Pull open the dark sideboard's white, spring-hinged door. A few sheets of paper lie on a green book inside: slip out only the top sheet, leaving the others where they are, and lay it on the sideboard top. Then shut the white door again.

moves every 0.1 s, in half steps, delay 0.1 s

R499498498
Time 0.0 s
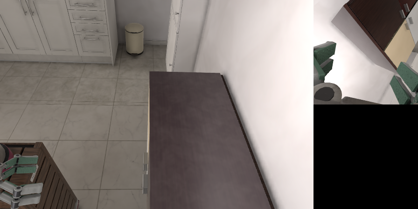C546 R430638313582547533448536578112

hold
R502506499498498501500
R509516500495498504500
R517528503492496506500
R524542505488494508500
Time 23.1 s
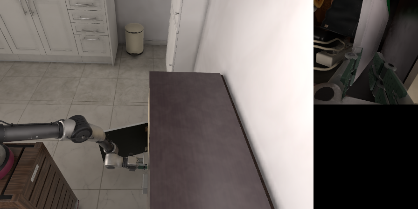C546 R505815413599517503517401502025

R530494498
R528486498
R518484501
R513484501
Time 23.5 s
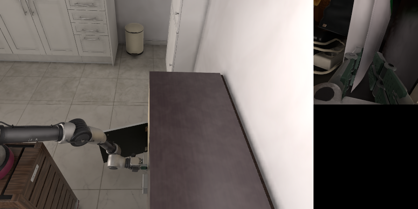C546 R510814413599517503517401501025

R511486500
R510486498
R510486498
R508486499
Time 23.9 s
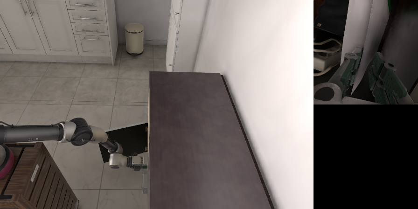C546 R513812413599517503517401501025

R506488499
hold
hold
R500496500500500500475
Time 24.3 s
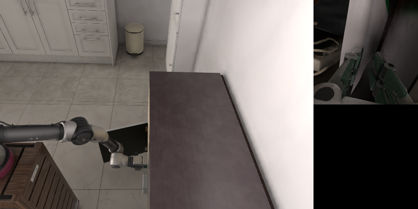C546 R514811414598517503517401501025

hold
hold
hold
hold
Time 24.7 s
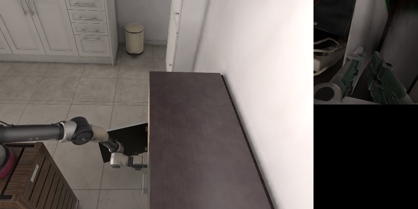C546 R514811414598517503517402502002

hold
hold
R497488499
R495478498
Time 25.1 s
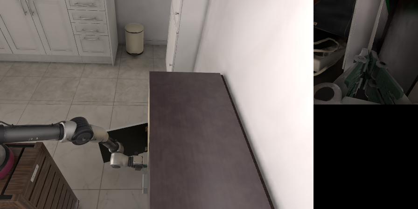C546 R514810414598517503517401502002

R496472500
R497474499
R497484499
hold
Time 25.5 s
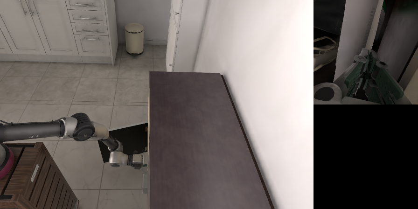C546 R513806414598517503517402502002

hold
hold
R469490499
R433480497
R404468497501500502500
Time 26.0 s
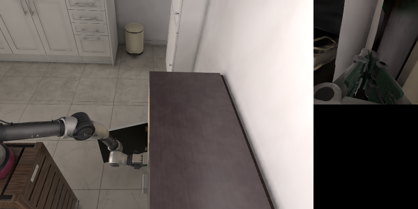C546 R509805414598518503517402502002

R394456497502500505500
R401432498501502508500
R418410497501502513500
R439392497499502513500
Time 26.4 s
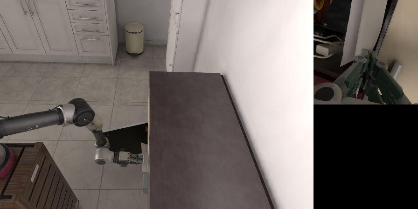C546 R487792413597524503524403501002

R455380498500500511500
R471372500501500506500
R482368499
R491366495500500500500
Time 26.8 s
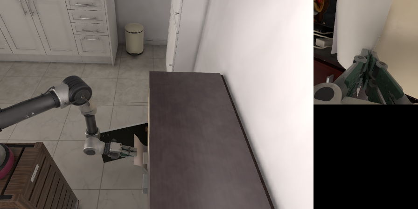C546 R480770413595530503530405501002

R495366494500498500500
R499366487
R500366485500500500500
R501366478500498500500
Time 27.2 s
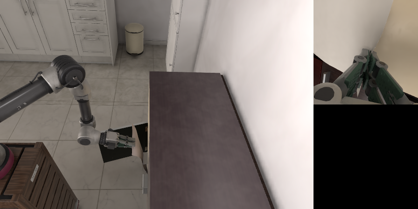C546 R479743411595531504531405502002

R501368473500498500500
R501370469
R501370467500500500500
R501370467500498500500
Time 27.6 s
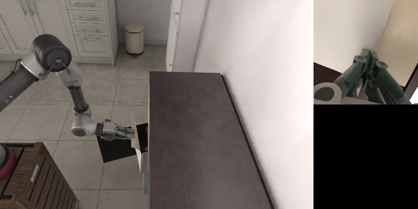C546 R479716406595531506531405502002

R500372465
R500372465500498500500
R501370467499498498500
R500370470500498496500
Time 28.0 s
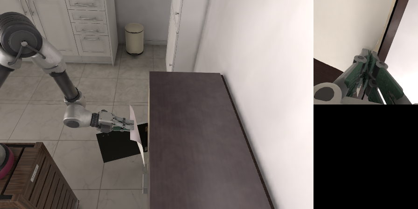C546 R479690399594532507532405502002

R498368472501498493500
R499368478500498491500
R499368483500498489500
R499366487501496488500
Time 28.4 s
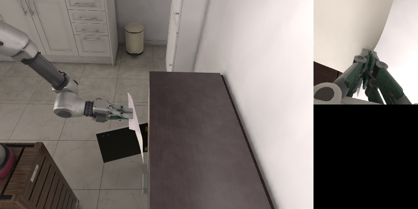C546 R480663395596527509527404503002

R500366489502496490500
R505366491500496491500
R513368490500498491500
R526374484502498490500
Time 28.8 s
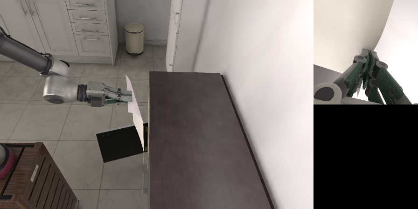C546 R481636393597521512520402503002

R540384478502496490500
R565402473502496490500
R586424468500496491500
R604452464501498493500
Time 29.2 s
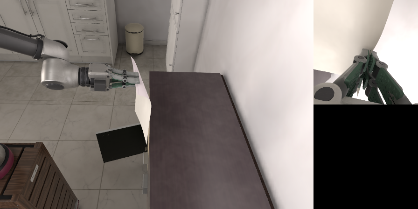C546 R492614389598515515514401502002

R615472464500498496500
R621486466500498496500
R621494466
R620500468
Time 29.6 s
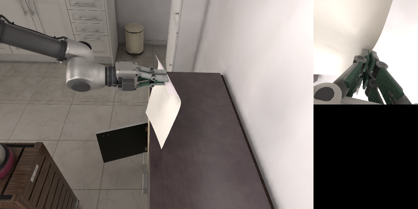C546 R520609381598512517512401502002

R620502470501498497500
R623504471
R624504473500498496500
R622504474
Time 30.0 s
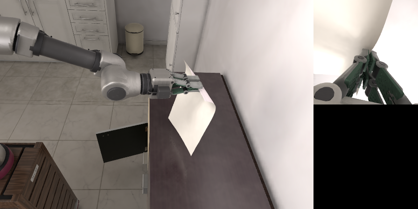C546 R544609376598512518511401502002

R622504474501498497500
R621504477501498497500
R619506477
R604506482501498497500
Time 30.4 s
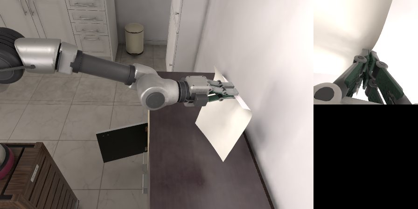C546 R570610371598511519510401503002

R580504484
R542500492
R513500499
hold
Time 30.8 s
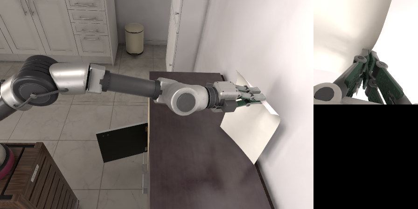C546 R585611368597510520510400503002

hold
hold
hold
R497498499
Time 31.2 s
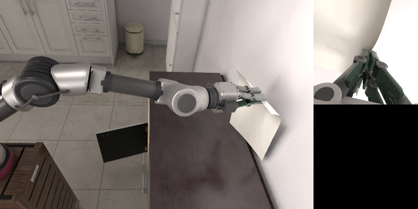C546 R585611369597510520509400502002

hold
hold
hold
hold
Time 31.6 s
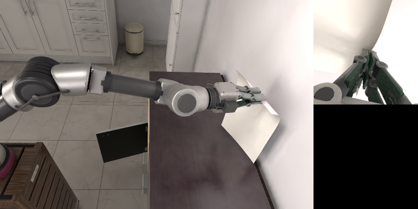C546 R585611369597510520509400502002

hold
hold
hold
hold
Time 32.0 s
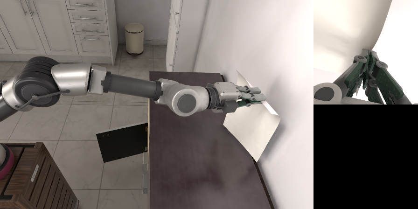C546 R585611369597510520509400502002

R497496497
hold
R494500496
R480516494499500503500
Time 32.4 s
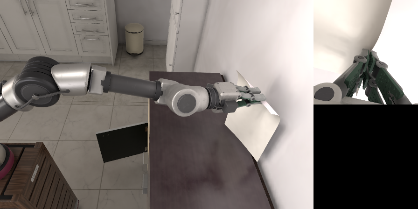C546 R584612369597510520509400502002

R461532491498500510500
R443550486498500514500
R433564482497500519500
R426574483496500521500
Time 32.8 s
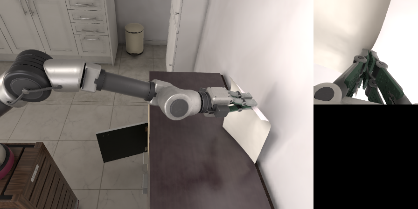C546 R574622366596518520518402504002

R425576483495500522500
R425576483495500522500
R426576483497498523500
R425576483497498523500
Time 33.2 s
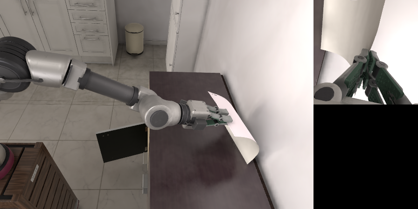C546 R560636363593531519530405507002

R425578483495500522500
R425576483495500522500
R425576483495500524500
R425576483497500523500
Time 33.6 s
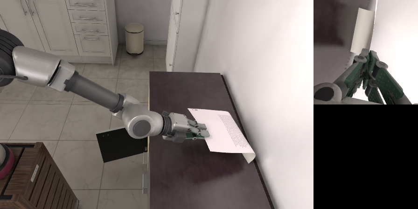C546 R544653360587545518544411509001

R427576484496500521500
R432570485496500520500
R439562486496500520500
R448550486497500517500
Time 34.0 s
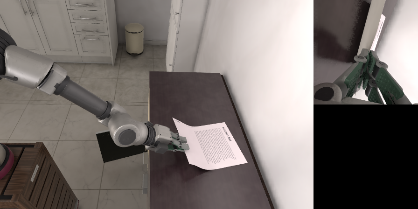C546 R529668357580558517557418512001

R456542489497500512500
R465530491498500510500
R475522494499500507500
hold
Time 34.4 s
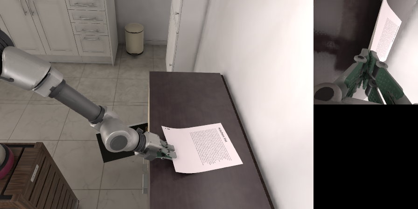C546 R521677355575565515563424513001

R495502498
hold
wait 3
R499494498
hold
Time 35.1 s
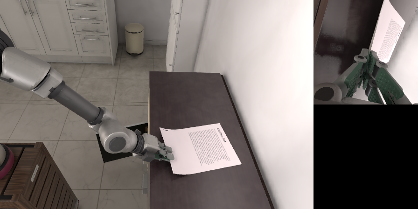C546 R520678355574565515564424513001

R498494496
R498496496
hold
R499498498500500500524
hold
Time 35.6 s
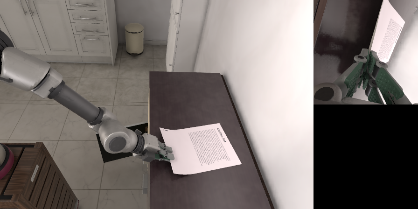C546 R520678355574565515564424513001

R497496499
hold
hold
hold
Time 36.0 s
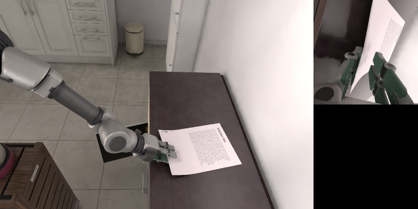C546 R520678355574565515564424513026

hold
hold
R476494495
R452490495501498502500
R430484505
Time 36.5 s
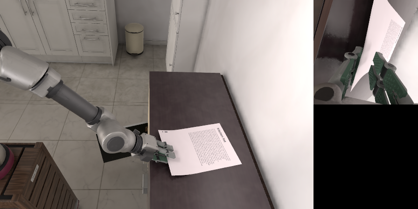C546 R516677355574566516564425514026

R420482523503500501500
R417486550505500502500
R422492570507500501500
R429502580507500501500
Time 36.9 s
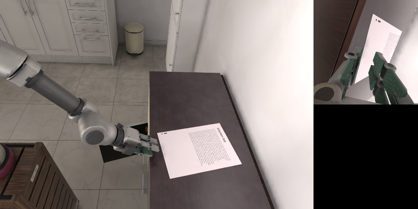C546 R498675366574565518564424511026

R433510585508500503500
R439524589507500506500
R446532590506500504500
R453544591506500504500
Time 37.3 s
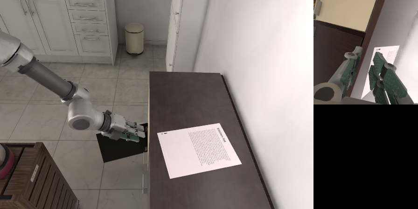C546 R487679382573566520566425508026

R458550591504502505500
R462556591504502505500
R467558592502502505500
R472562589502504504500
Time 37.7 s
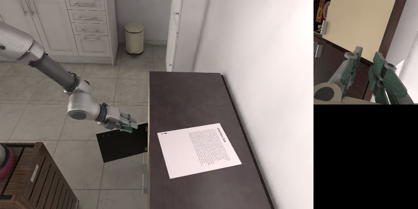C546 R479691401571567520568427505026

R474562588502504504500
R474564588500504504500
R475564586499504503500
R477566585499506503500
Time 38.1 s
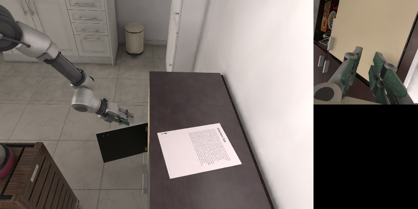C546 R474705419571569516569428502026

R476566583499506503500
R476568583499506503500
R476568583498506501500
R478568582498506501500
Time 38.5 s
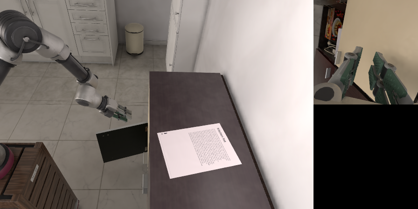C546 R470721437571570511570429500026

R477568580498506501500
R476570579500506500500
R475572577500506500500
R475572577498506501500
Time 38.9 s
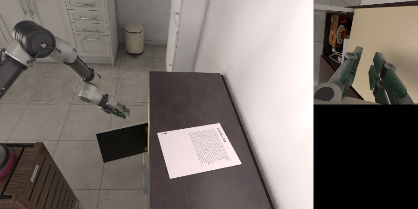C546 R464738456571570505570429497026

R476574574498506501500
R475576572500506500500
R475576571500508500500
R476578570500508500500
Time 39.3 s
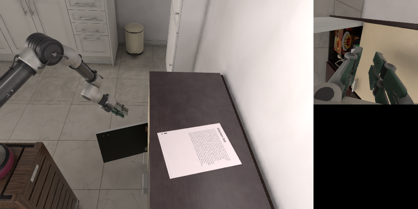C546 R460753470572570501570428495026

R477582567498506501500
R477586561498506501500
R477588556500508500500
R480592548500508500500
